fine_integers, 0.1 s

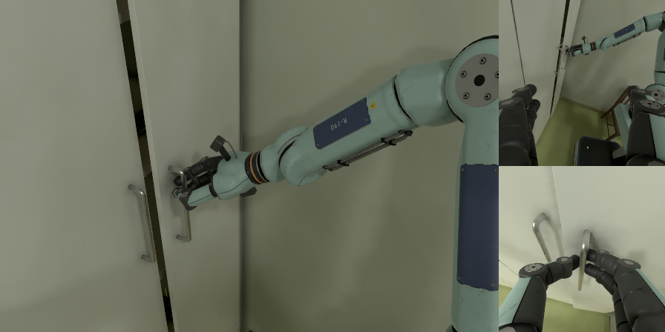R 632 -513 1052, 85 7 -52, 8 -100 0, 1, tips 0 -12 173, 15 8 174, -15 15 176. L 533 35 1207, -5 -93 -37, -93 -9 36, 152, tips 0 92 177, 15 -91 178, -15 -91 178. Camera 201 116 1690, 33 -72 -61, -91 -42 1
63211,-51343,105180,-27072,-1115,-15162,97,0,-1237,17312,1517,759,17360,-1517,1460,17609,53269,3527,120707,16499,-11672,7254,15230,0,9205,17655,1517,-9065,17799,-1517,-9065,17799

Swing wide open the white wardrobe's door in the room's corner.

59100,-52333,105166,-27132,-899,-15194,0,0,244,16685,1517,178,17134,-1517,-40,17009,53232,3488,120721,16502,-11675,7260,15230,0,9206,17655,1517,-9065,17799,-1517,-9065,17799
